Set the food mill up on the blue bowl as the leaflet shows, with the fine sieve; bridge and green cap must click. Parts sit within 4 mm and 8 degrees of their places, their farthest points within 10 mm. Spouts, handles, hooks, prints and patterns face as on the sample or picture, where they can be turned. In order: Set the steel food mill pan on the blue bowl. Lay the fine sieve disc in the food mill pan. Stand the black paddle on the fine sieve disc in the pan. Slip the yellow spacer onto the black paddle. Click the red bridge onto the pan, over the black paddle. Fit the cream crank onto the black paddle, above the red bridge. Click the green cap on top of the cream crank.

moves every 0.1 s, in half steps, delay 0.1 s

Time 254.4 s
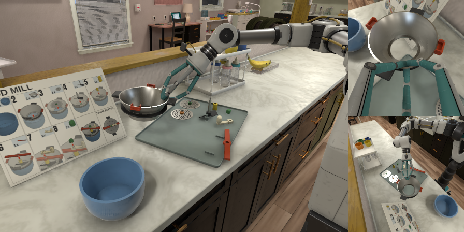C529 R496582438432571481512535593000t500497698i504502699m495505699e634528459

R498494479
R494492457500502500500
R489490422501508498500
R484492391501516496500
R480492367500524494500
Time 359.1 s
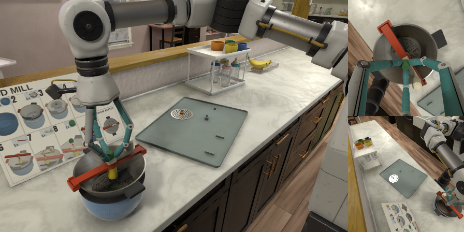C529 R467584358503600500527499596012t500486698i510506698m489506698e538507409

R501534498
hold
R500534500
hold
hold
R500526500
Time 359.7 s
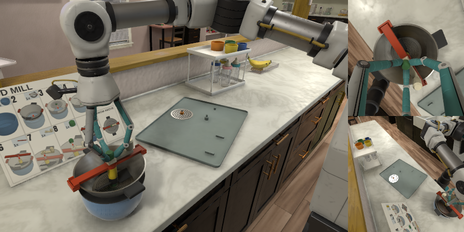C529 R467584358503600500527499596012t500487697i510507698m490507697e537507409

R501516498
R501508498
R501498498
R501490498
R501484498
R501484496
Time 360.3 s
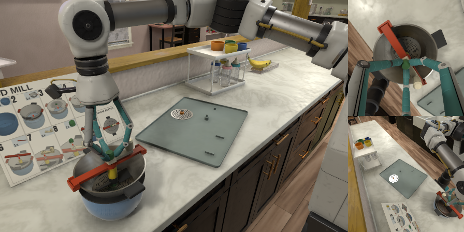C529 R467583358504600501527498596013t500486697i510507698m489507698e538506409

hold
hold
hold
hold
hold
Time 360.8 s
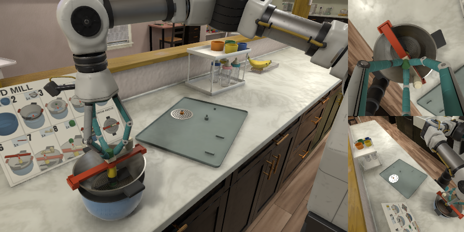C529 R467582358504600501527498596013t500486698i510507698m489507698e538506409

hold
R501498496
R499504496
R501508496t500517494i479487490m522487490
R501508498t500506498i493495497m508495497
R501502498t500499500i501500500m499500500
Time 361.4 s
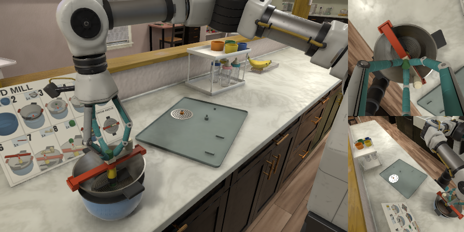C529 R467583358504600501527498596014t500486698i511507698m489507699e537506408

Rt500499500i501501500m499501500
Rt500498500i501501500m499501500
Rt500498500i501501500m499501500
Rt500494500i506503500m495503500
Rt500494501m494503500
Ri505502500
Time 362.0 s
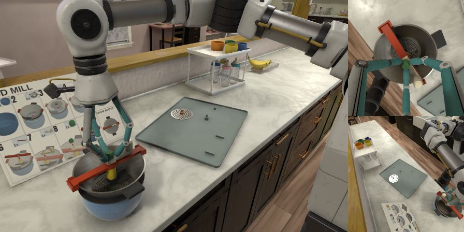C529 R467583358504600501527498596028t500479698i517511699m483511699e537506408

Ri503501500m497501500
Rt500496501i505502501m496502501
hold
R501496498m497501500
Rt500499500
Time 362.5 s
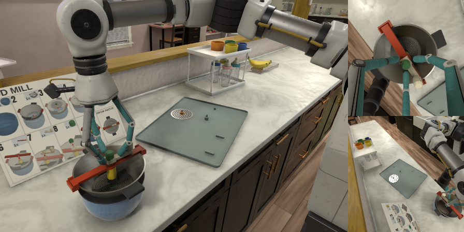C529 R467583358504600501527498596039t500474700i523513700m478513700e537506408

hold
hold
hold
R501480496
R503460497499500502500
R507432498500500508500
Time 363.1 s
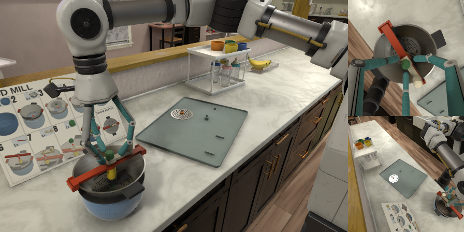C529 R467582358504600501527498596040t500473699i523513700m477513699e538505408

R515416498499500516500
R532412499500500529500
R552418499500500537500
R573434498500500544500e600436585
R588450498499500546500
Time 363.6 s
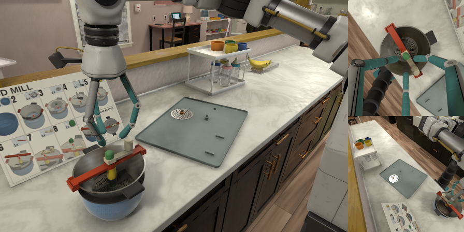C529 R471567358488599500527503596040t500473699i523513700m477513699e549494418

R588470498499500539500
R578482496498500529500
R553494497
hold
R508500494499500502500
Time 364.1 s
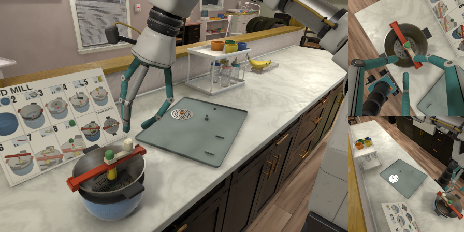C529 R484562359467594499525510596040t500473699i523513700m477513699e563488429

hold
hold
hold
R501498498
hold
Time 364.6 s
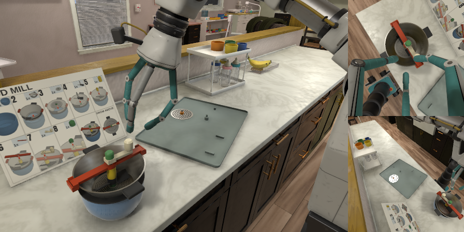C529 R484562358466594499525510596040t500473699i523513700m477513699e563488429

hold
hold
hold
hold
hold
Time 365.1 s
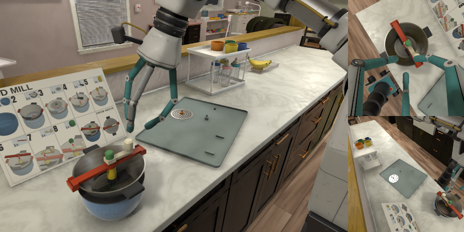C529 R484562359466594499525510596040t500473699i523513700m477513699e563488429

done
